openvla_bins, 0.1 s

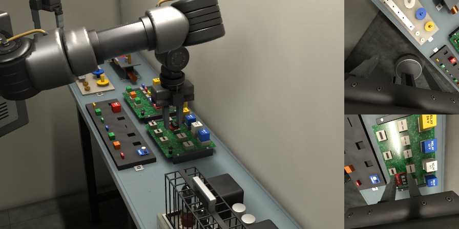R 2 25 1386, 1 88 48, 93 -19 31, 27. L -422 -294 1674, 2 88 48, 79 28 -54, 110. Base. Camera 1619, -2 -88 -48

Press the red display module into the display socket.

137 133 123 128 128 128 1 128 128 128 128 128 128 255 128 128 128
